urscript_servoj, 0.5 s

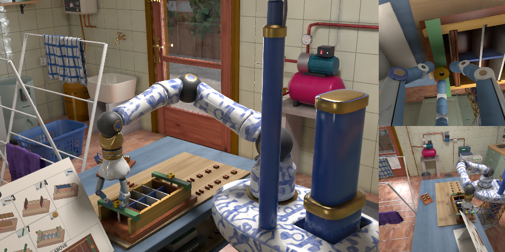R joints -11 66 82 96 -66 81 -141, 313 413 111, -1 -1 -100, -43 -90 1, 32, tips 0 -24 147, 21 12 146, -21 12 147. Torso joints 507. Base. Camera -812 1000 785, 75 -58 -33, -62 -78 -2
servoj([-0.1927, 1.1453, 1.4321, 1.6739, -1.1440, 1.4090, -2.4648])
rq_move(198)
set_thumb([0.000, -0.024, 0.147])
set_index([0.021, 0.012, 0.146])
set_middle([-0.021, 0.012, 0.147])
set_torso([0.507])
set_base([0.000, 0.000, 0.0000])

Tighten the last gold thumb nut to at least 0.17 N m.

servoj([-0.1893, 1.1861, 1.4721, 1.6724, -1.1805, 1.4500, -2.8412])
rq_move(241)
set_thumb([0.000, -0.012, 0.143])
set_index([0.009, 0.005, 0.142])
set_middle([-0.009, 0.005, 0.142])
